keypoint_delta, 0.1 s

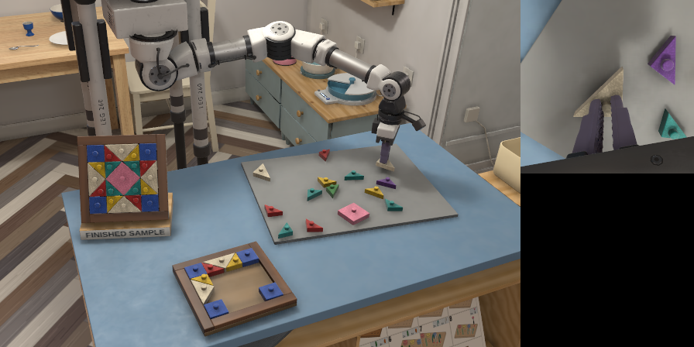R 368 882 1453, 0 100 0, -36 0 -93, 11. Base. Camera 936, 1 54 84, 100 -1 0

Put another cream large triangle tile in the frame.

R486480478494500491502500511
